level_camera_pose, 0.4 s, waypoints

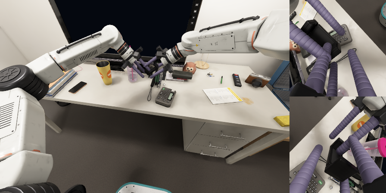R 31 356 551, -73 67 12, -66 -74 11, 66. L 3 370 557, 66 74 -11, -51 33 -79, 43. Camera 600, 0 72 70, 100 0 0
R508589388427567512434426511066 L501593389566574489449533421043

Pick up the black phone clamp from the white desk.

R507590388427567512434426511066 L501593389566574489449533421033
